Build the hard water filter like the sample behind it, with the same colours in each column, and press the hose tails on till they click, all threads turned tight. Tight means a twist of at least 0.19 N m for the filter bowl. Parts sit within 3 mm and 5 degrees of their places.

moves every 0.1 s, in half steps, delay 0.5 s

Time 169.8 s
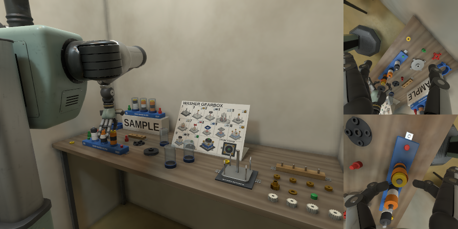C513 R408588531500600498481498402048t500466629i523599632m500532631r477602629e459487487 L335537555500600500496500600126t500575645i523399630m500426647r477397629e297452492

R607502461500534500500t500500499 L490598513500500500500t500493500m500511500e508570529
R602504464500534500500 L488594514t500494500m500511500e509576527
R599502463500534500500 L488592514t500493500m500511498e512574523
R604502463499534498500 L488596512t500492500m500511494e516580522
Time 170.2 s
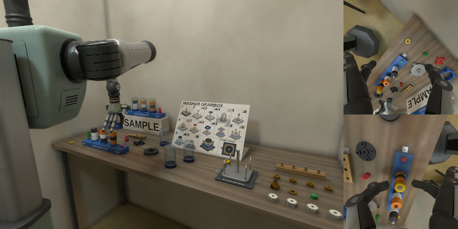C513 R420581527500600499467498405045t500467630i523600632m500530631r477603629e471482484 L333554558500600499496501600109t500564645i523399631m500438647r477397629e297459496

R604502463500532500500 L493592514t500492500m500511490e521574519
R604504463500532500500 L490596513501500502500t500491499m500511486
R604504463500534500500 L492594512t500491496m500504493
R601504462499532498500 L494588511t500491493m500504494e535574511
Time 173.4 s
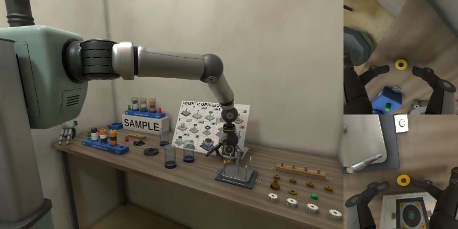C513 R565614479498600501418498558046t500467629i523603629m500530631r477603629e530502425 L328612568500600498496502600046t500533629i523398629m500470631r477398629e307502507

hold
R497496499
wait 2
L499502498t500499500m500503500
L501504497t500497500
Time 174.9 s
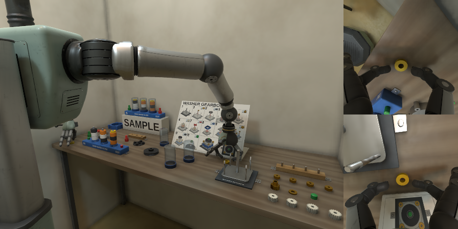C513 R564614479498600501418498557046t500467629i523603629m500530631r477603629e530502425 L329614568500600498496502600040t500530629i523398629m500472631r477398629e308504507

L499508498
L498508496
L498510496t500499500
L498498496
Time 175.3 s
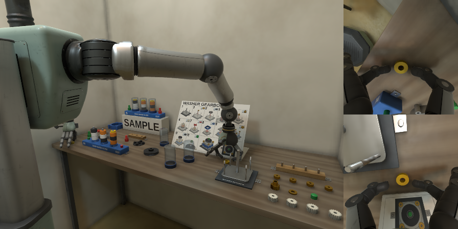C513 R564614479498600501418498557046t500467629i523603629m500530631r477603629e530502425 L329617568500600498496502600040t500530629i523398629m500472631r477398629e310505507

hold
hold
hold
hold
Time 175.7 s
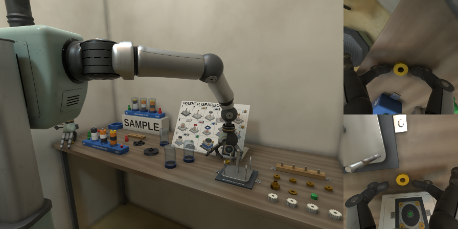C513 R564613479498600501418498558046t500467629i523603629m500530631r477603629e530502425 L329618568500600499495501600040t500530629i523398629m500472630r477398629e310507507

hold
L497502497t500498500m500503500
L497504499500498500500t500495500m500505500
hold
L498504496500496500500m500505500
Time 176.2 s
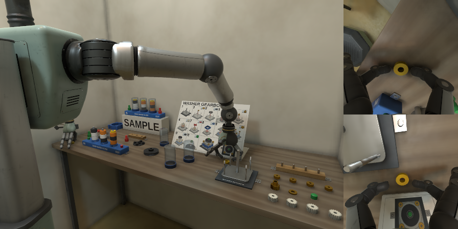C513 R564614479498600501418498558046t500467629i523603629m500530631r477603629e530502425 L329618568500600498496502600039t500529629i523398629m500472631r477398629e310507507

Lm500505500
Lt500498500m500505500
Lt500497500m500505500
Lt500497500m500505500
R497496499 L496500495t500501500m500502499r500501501
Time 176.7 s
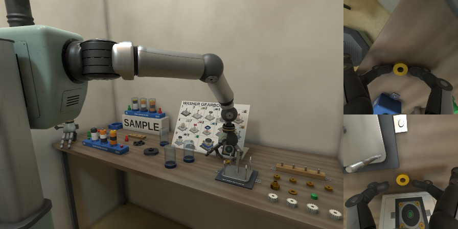C513 R565613479498600501418498558046t500467629i523603629m500530631r477603629e530502425 L329618568500600499495501600032t500526629i523398629m500476630r477398629e311507507

R497488499 L498480494t500498499i500504504m500504498r500504504
R497482499 L502454495t500497498i500506505m500506497r500506505
R497492497 L518426492i500506505r500506505
R497508497 L537416485t500495499i500506505m500507498r500506505
L559424480t500495499i500506505r500506505
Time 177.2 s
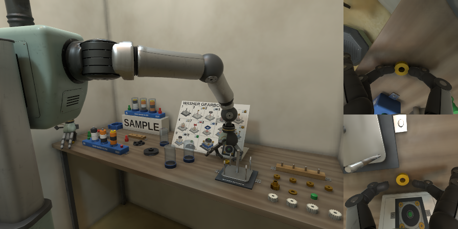C513 R564614479498600501418498557046t500467629i523603629m500530631r477603629e530502425 L329618568500600499493501600025t500524629i523398629m500481630r477398629e311507507

L575434477i500507505r500507505
L583444476m500507497
L585452475
R497498497 L588456472i500504502r500504502
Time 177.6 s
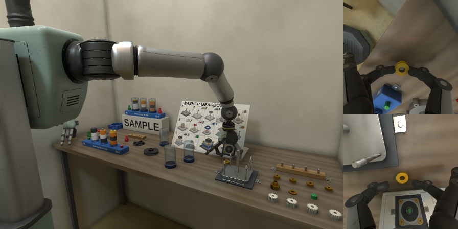C513 R564612479499600501418498558046t500467629i523603629m500530631r477603629e531501424 L331609567500600499493501600024t500524628i523403634m500482630r477403634e307501507

L588458472i500505503r500505503e550478510
L591458473e556480509
L584468473i500505503r500505503e555486507
L571486477499500498500
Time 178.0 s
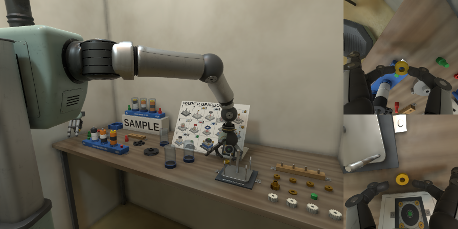C513 R564613479498600501418498558046t500467629i523603629m500530631r477603629e530502425 L346594563499600499494501600023t500523629i523410639m500482630r477410639e308492508

L544504486
L520508491
hold
R497496499
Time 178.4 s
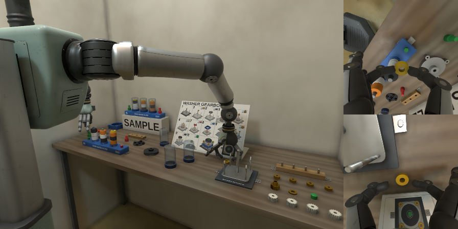C513 R564613479498600501418498558046t500467629i523603629m500530631r477603629e530502424 L366585557499600499494501600023t500523629i523415642m500482630r477415642e317487510

hold
hold
hold
hold
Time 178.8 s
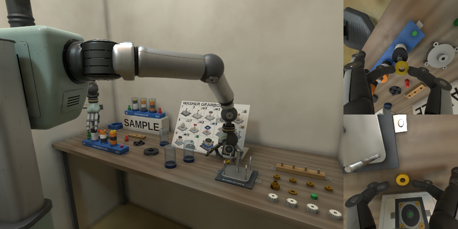C513 R564614479498600501418498558046t500467629i523603629m500530631r477603629e530502424 L378584554499600499493501600023t500523629i523418644m500482630r477418644e325487510

hold
hold
hold
L494498496
L489500494
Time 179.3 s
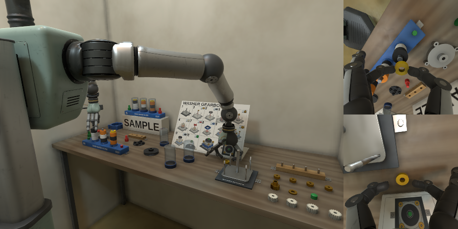C513 R564613479498600501418498557046t500467629i523603629m500530631r477603629e530502424 L378584554500600499494501600023t500523629i523418644m500482630r477418644e325487510

L487500495
L487500495
L487500495
L489500494
L491502495
L494506496
L497508497
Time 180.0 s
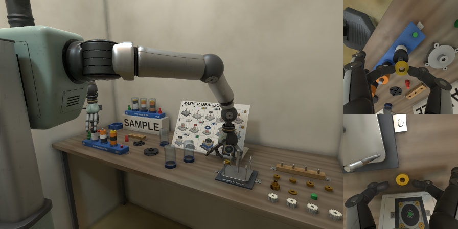C513 R564613479498600501418498557046t500467629i523603629m500530631r477603629e530502424 L376585553500600499494501600023t500523629i523418644m500482630r477418644e323487510

L499508498
L499508498
L497508497
L497506497
